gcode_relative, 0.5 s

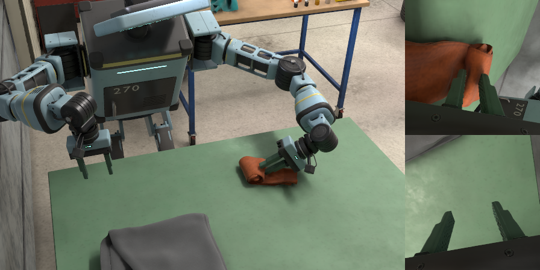R 574 -216 174, 2 11 -99, -15 -98 -11, 58. L 550 308 37, -23 -80 -55, -16 -53 83, 21. Base. Camera 1702 -267 1091, -77 24 -59, 30 95 0

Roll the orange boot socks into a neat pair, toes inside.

T2 G91 G1 X1.8 Y5.9 Z4.8 A2.5 B-0.8 C0.0 S31.8
